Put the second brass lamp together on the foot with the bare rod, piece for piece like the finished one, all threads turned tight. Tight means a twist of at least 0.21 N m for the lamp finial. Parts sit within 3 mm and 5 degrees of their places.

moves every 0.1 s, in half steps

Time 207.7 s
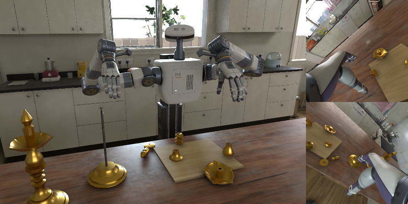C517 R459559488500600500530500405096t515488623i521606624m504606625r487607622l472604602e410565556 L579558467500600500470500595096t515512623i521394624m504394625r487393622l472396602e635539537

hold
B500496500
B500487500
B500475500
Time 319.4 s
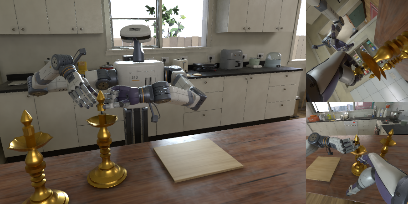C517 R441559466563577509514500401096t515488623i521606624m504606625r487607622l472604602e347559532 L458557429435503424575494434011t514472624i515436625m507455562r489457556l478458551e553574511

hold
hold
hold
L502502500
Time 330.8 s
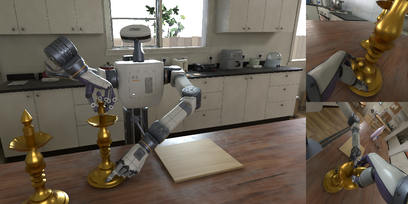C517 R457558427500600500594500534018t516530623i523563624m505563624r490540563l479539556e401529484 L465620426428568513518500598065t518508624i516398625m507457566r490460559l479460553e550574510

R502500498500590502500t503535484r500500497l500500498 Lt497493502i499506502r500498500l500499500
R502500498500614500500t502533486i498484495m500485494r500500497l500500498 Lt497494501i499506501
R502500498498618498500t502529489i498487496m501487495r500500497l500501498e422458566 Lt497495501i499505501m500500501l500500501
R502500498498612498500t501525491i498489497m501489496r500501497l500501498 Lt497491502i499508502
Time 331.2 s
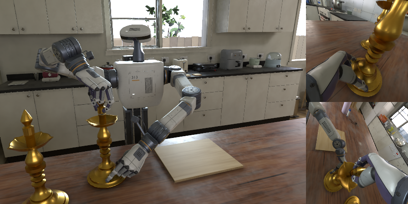C517 R457558427498600500592502461018t516529624i524562625m506563624r490540559l479540554e385524494 L465619426428568513517500598065t518508624i516400625m507456566r490458559l479459554e550574510

R502502498498604498500t500519494i498493498m501493497l500501498 Lt497487503i499511503m499500500r499500499l500500499
R502502498500600498500t501514496i499495498m500494498r500501498l500501498e495448539 Lm500500498r499499498l500499498
R499502496500598498500t501511497i499497499m500496499r500501498l500501498
R499502496500598498500t503510497m500495498 Lm500499498r500499498
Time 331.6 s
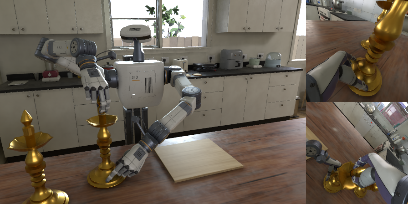C517 R458558427500600500547500412020t514528624i523563625m506564625r490541557l478541551e383513502 L465619426428568513518500598064t518507625i516399625m507456564r490457557l478459552e550574511

R500502498500602500500t503513497i499496499m500493498r499501499e555436513
R500502498500610502500t503517495i499493498m499492497r499502500e563464487
R499502496500614500500t503521494i499491497m499489496e566498460
R499502496500612500500t503520494r500501500e570520445
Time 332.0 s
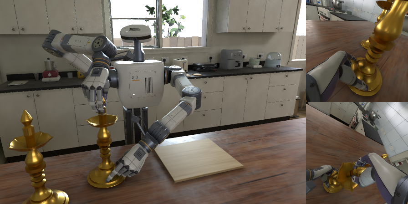C517 R458557427500600500475500403019t515529624i524563625m506564625r490543556l478542551e394505501 L465619426428568513518500598065t518506625i516399625m506455564r490457557l478459552e550574511

R499502496500596500500t503521494i499490497m500488496e564526446
R502502498500578502500t502520494m500489496e554536448
R502502498502568500500t502518494i499492497m500490496e544566438
R500502498502554500500t501509498i499496499m500495498e532580440
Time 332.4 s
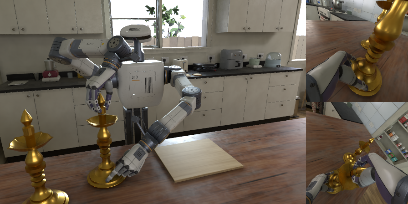C517 R458557427500600499430499429019t514529624i524562625m506564625r490543556l478542551e404513491 L465619426428568513517500598065t518507625i516399625m506455564r490457557l478459552e550573510

R500504498502534500500t501500500i500501500m500500499e519564458
R500502498502488500500t501498500i500503500m500502500e489518494
R500502498504434499500t501496500i500505500m500504500e447478532
R496502501504396501500t501493500i500507500m500506500r500499502l500499502e415478547
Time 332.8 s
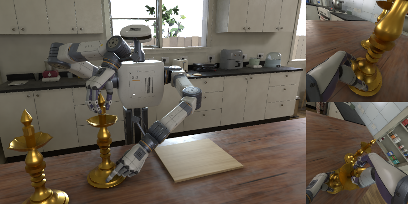C517 R458557427500600500445499417026t515526624i524566625m506567625r490543556l478542551e402518488 L465619426428568513518500598065t518507625i516399625m506455564r490457557l478459552e550573510

R496502501502382500500m500506500r500497504l500499503
R496504501502380500500t500497500i500504501r500498506l501497504e408528534
R498504498502380500500m500501500r500499503l501499505e422532530
R500502498502382498500r500500502e440526527
